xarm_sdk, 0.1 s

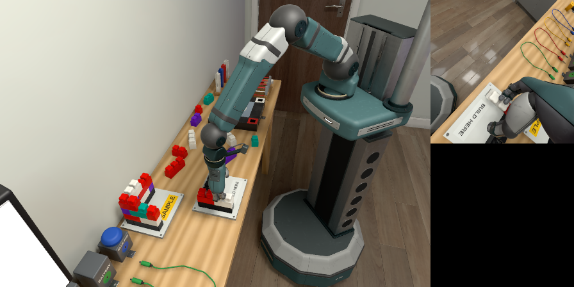R 551 118 120, -37 -46 -81, 51 62 -59, 52, tips 15 15 124, 22 81 125, 5 82 125. Base. Camera 765 744 845, -23 -74 -63, -94 34 -6
arm.set_servo_cartesian([550.5, 117.7, 120.5, -143.8, 0.6, 140.8])
arm.set_gripper_position(457)
arm.move_thumb(14.8, 14.8, 124.0)
arm.move_index(21.6, 80.7, 125.3)
arm.move_middle(4.9, 82.1, 125.4)
base.move(0.0, 0.0, 0.0)

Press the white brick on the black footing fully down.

arm.set_servo_cartesian([550.2, 78.7, 128.5, -143.9, 0.3, 124.5])
arm.set_gripper_position(629)
arm.move_thumb(14.9, 13.6, 124.0)
arm.move_index(21.3, 99.6, 124.2)
arm.move_middle(3.8, 97.7, 126.7)
base.move(0.1, 0.0, 0.0)
